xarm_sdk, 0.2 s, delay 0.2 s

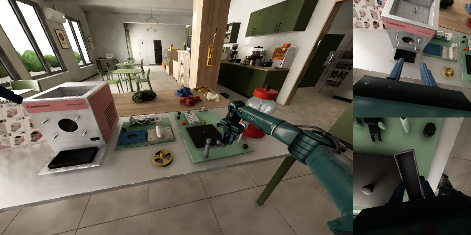R 574 -414 75, 0 0 -100, -93 -36 0, 40. L 510 380 412, 64 0 -77, 0 -100 0, 43. Base. Camera 118 -19 531, 85 -18 -50, -20 -98 0
right.set_servo_cartesian([573.5, -414.2, 75.2, -179.9, -0.1, -68.8])
right.set_gripper_position(307)
left.set_servo_cartesian([510.5, 380.4, 412.3, -179.7, -39.8, -0.4])
left.set_gripper_position(332)
base.move(0.0, 0.0, 0.0)

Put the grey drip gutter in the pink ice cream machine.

right.set_servo_cartesian([583.3, -403.9, 82.9, -180.0, -0.1, -45.2])
right.set_gripper_position(8)
base.move(-0.1, 0.2, 0.0)
